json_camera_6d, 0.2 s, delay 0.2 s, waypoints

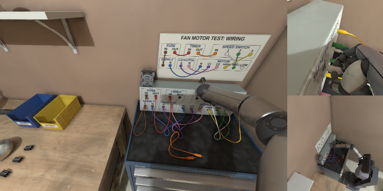R 400 36 664, 11 26 96, 96 23 -17, 0, tips 9 30 89, 15 48 92, 5 38 53, -8 37 47. Base. Head 6 38. Camera 1530, 0 -79 -61
{"arm": {"position": [0.400, 0.036, 0.664], "rotation": [0.264, -0.939, 0.221, 0.958, 0.229, -0.171], "gripper": 0.000, "thumb": [0.009, 0.030, 0.089], "index": [0.015, 0.048, 0.092], "middle": [0.005, 0.038, 0.053], "ring": [-0.008, 0.037, 0.047]}, "base": [0.000, 0.000, 0.000], "head": [0.099, 0.661]}

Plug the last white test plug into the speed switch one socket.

{"arm": {"position": [0.400, 0.031, 0.667], "rotation": [0.332, -0.915, 0.230, 0.943, 0.321, -0.086], "gripper": 0.000, "thumb": [0.016, 0.047, 0.079], "index": [0.019, 0.030, 0.080], "middle": [0.005, 0.038, 0.053], "ring": [-0.008, 0.037, 0.047]}, "base": [0.000, 0.000, 0.001], "head": [0.086, 0.661]}
